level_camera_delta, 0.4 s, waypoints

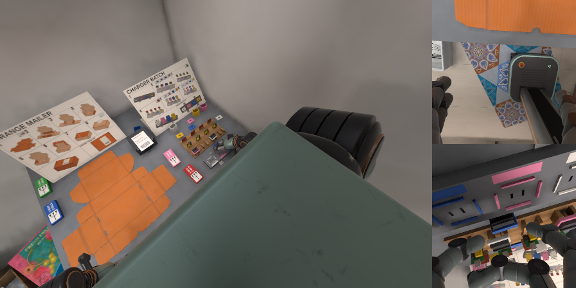R 22 763 450, -54 74 41, -76 -22 -61, 21, tips 0 -31 138, 12 36 146, -12 -22 98. L -333 675 -110, 0 100 0, 72 0 69, 126, tips 0 75 145, 12 -74 147, -12 -74 147. Base. Camera 817, 0 86 50, 100 0 0

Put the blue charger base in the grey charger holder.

R497508503506494507501t500500500i500500500m500500500 L500500500 B500500500
